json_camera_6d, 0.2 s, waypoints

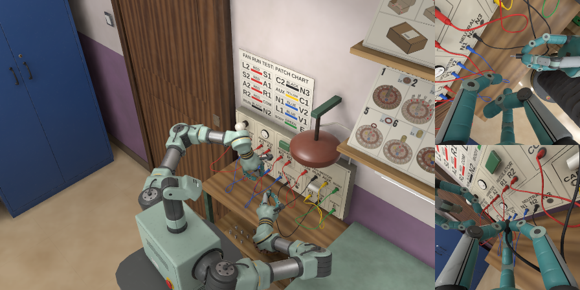R 230 221 1894, 18 -66 73, 36 74 57, 6, tips 0 -11 146, 10 6 147, -9 5 146. L 181 143 1896, 37 69 63, 31 55 -78, 29, tips 0 -28 102, 17 -9 147, -17 -9 146. Base. Camera 1551, -7 -77 -63
{"right": {"position": [0.230, 0.221, 1.894], "rotation": [0.917, -0.164, -0.365, 0.359, 0.737, 0.572], "gripper": 0.006, "thumb": [0.000, -0.011, 0.146], "index": [0.010, 0.006, 0.147], "middle": [-0.009, 0.005, 0.146]}, "left": {"position": [0.181, 0.143, 1.896], "rotation": [0.876, -0.482, 0.013, 0.312, 0.545, -0.778], "gripper": 0.029, "thumb": [0.000, -0.028, 0.102], "index": [0.017, -0.009, 0.147], "middle": [-0.017, -0.009, 0.146]}, "base": [0.000, 0.000, 0.000]}

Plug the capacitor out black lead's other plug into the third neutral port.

{"right": {"position": [0.237, 0.244, 1.915], "rotation": [0.703, -0.269, -0.658, 0.552, 0.791, 0.266], "gripper": 0.012, "thumb": [0.000, 0.009, 0.134], "index": [-0.015, -0.011, 0.128], "middle": [0.014, -0.009, 0.129]}, "left": {"position": [0.146, 0.137, 1.909], "rotation": [0.753, -0.594, 0.282, 0.615, 0.484, -0.622], "gripper": 0.029, "thumb": [0.000, -0.028, 0.103], "index": [0.017, -0.009, 0.147], "middle": [-0.018, -0.009, 0.146]}, "base": [0.000, 0.000, 0.000]}
